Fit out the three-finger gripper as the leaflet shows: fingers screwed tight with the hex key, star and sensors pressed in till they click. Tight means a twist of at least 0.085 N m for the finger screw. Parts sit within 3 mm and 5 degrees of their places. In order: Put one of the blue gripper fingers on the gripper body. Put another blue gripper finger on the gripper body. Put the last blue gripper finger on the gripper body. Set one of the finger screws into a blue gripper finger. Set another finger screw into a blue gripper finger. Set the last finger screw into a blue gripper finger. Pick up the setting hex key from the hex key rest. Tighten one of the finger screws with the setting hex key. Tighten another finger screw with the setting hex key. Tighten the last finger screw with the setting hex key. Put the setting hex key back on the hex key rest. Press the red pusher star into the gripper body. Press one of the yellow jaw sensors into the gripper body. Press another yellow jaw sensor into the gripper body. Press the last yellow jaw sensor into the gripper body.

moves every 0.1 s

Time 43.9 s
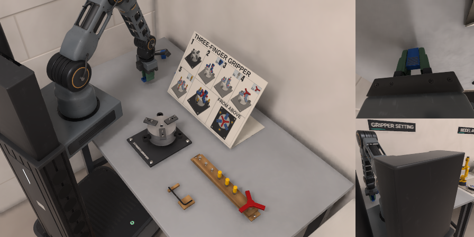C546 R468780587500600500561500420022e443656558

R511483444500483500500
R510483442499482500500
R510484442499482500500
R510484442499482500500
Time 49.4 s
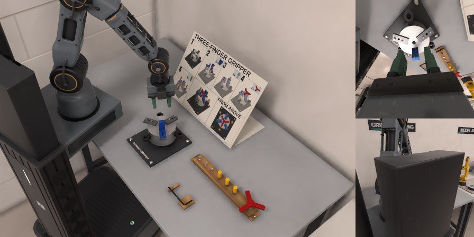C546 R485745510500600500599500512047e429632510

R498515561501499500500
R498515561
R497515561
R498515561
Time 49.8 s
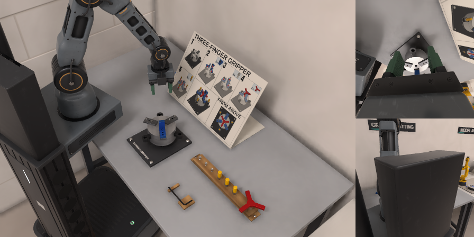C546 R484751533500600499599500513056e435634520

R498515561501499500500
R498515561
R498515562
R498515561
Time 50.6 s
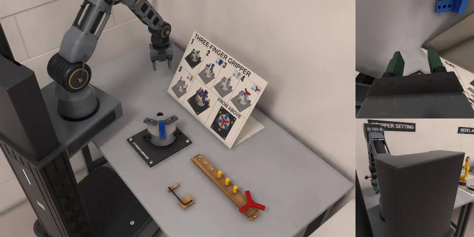C546 R483763588500600499599500515056e444650549

R498516562
R498515561
R498516561
R497516560501499500500
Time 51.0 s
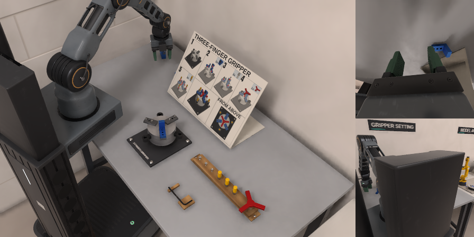C546 R483769614500600499599500516056e445664563

R497515559
R498514553
R498511540
R499508526
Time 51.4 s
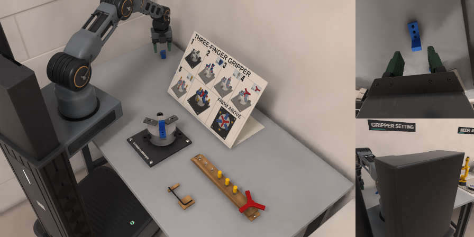C546 R482774636500600500599500517056e445681574

R499504512
hold
hold
R501508501500499500488
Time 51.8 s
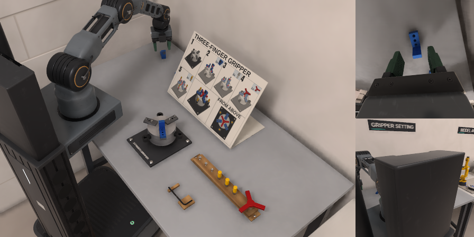C546 R482775639500600500599500516056e444685575

R502516501500498500500
R502521501500498501500
R501521501
R501520501500499500500
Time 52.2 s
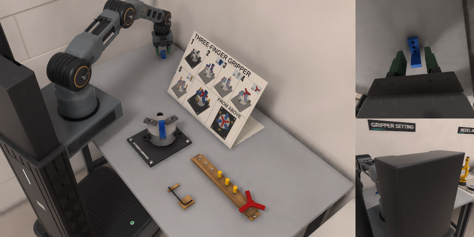C546 R483783639499600500598501519044e446691576

R501516501500498500500
R501508500
hold
R500500500
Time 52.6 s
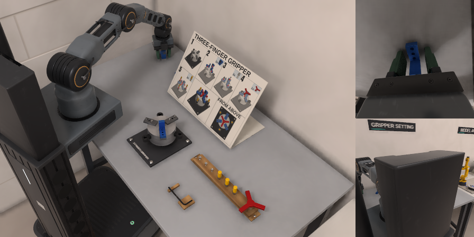C546 R483787640499600500598501520044e446695577

R500501500500500500460
R500500500500500500460
R500500500500500500460
R500500500500500500460
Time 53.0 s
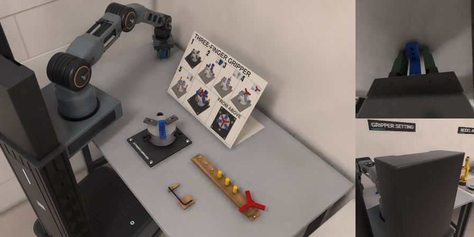C546 R483788640499600500598501520033e446695577

hold
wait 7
R499500500
hold
hold
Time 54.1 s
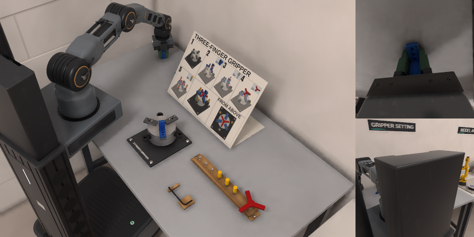C546 R483788640499600500598501521022e446695577

hold
R499488496500501500500
R497476490500503500500
R493468474500507500500
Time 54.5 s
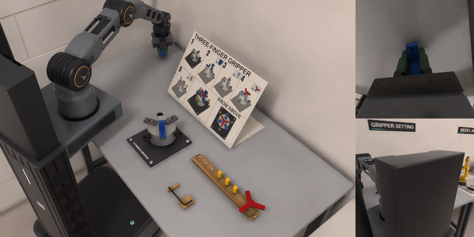C546 R482781637500600500599500517022e445689576

R489469458500512500500
R488469448500514500500
R490472444499515500500
R496478442499515501500
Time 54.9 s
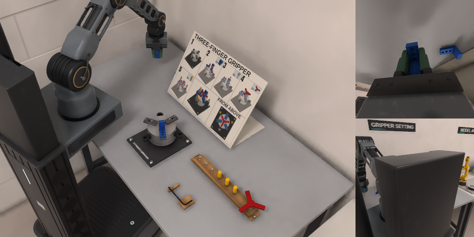C546 R477769614500600501600500496022e443664565

R501483440499515501500
R505488439499515500500
R508492438499515500500
R511494438500515500500
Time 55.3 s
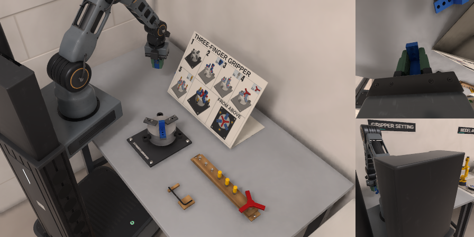C546 R479764588500600501597500474022e442650550

R511494439500515500500
R511494439499514500500
R511494439499514500500
R511494438499515500500
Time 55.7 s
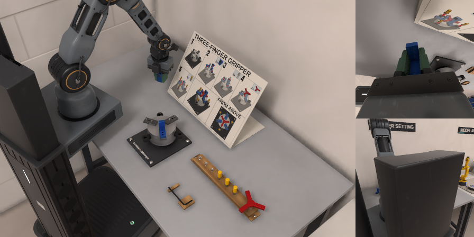C546 R483762565500600501590500456022e443643536

R511494438499515500500
R511494439499514500500
R511494438499514500500
R511494438499515500500
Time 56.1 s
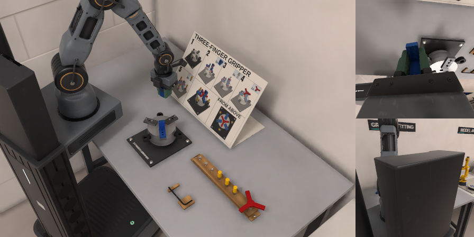C546 R488759534500600501576501436022e443639523

R511494439499515500500
R511495441499514500500
R510497446499513500500
R506506462499509501500
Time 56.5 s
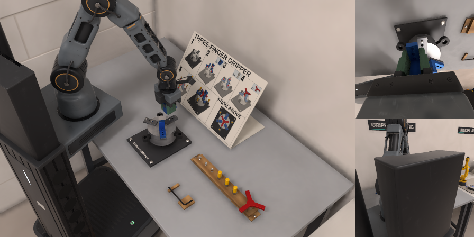C546 R491757511500600501562501421022e443637511

R503514481499504501500
R503512493
hold
hold
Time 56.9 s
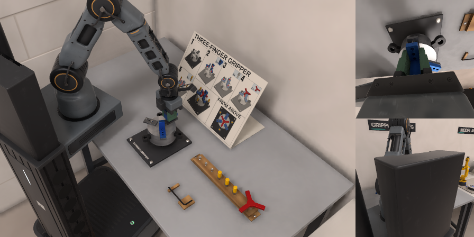C546 R492761507499600500560501420022e447640509

hold
R500500500
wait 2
R500502499
R499504499
R499505499
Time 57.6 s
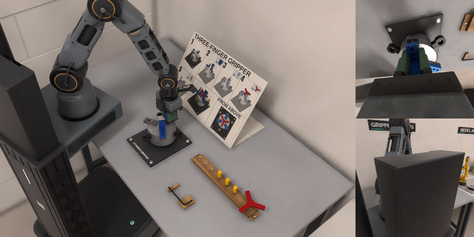C546 R492762507499600500560501420022e448640509

R500505499
R500505500
R500500500
hold
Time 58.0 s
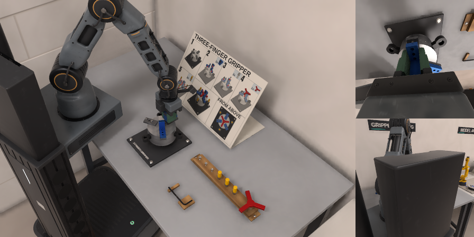C546 R492763507499600500560501420022e449640509

hold
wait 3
R501501499
hold
R501502499500501500500
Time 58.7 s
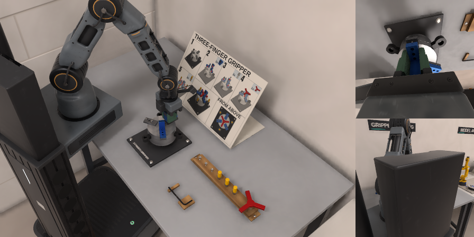C546 R492763507499600500561501420022e449641509

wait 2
R501502500
hold
R501502501
hold
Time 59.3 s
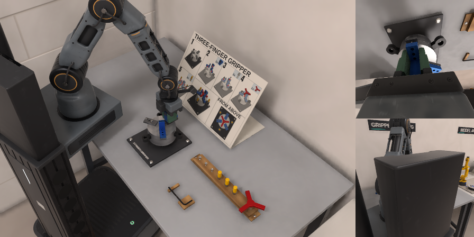C546 R492763507500600500560501420022e449641509

R500502501
R499500500
R498500499
hold
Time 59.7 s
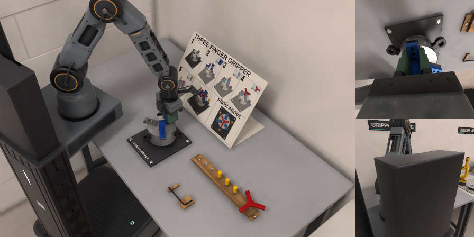C546 R492764507500600500560500420022e449641509

hold
R499499499
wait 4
R500501499
R500503499
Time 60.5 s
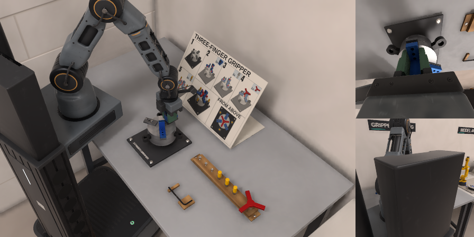C546 R492763507500600500560501420022e449641509

R499504500
R499505499
R499505499
hold
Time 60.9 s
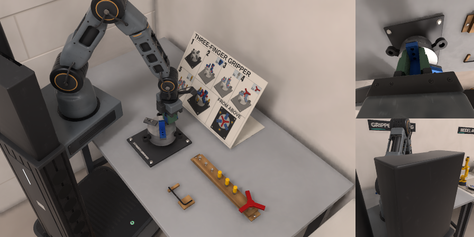C546 R492765507500600500560501420022e450642509

hold
R500500500500500500500
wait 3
R500500500500500500514
hold
hold
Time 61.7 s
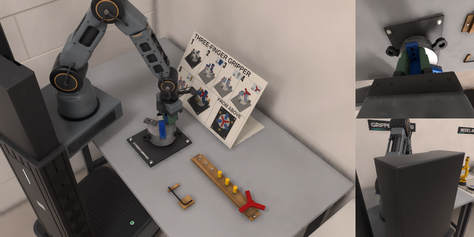C546 R492765507500600500560501420024e450642509

hold
R500499500
R500490499
R499478499
